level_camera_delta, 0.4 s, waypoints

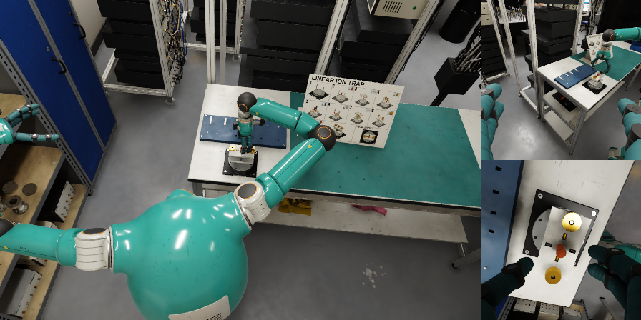R 68 1122 837, -1 100 -6, 27 -5 -96, 62, tips 0 -40 146, 12 39 147, -12 39 146. L -562 822 667, 71 34 61, 66 -2 -75, 126, tips 0 75 145, 12 -74 147, -12 -74 147. Base. Camera 1272, 4 83 56, 100 -5 0

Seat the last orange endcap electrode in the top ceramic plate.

R504458458500500500501t500500500i500500500m500500500 L500500500 B500500500
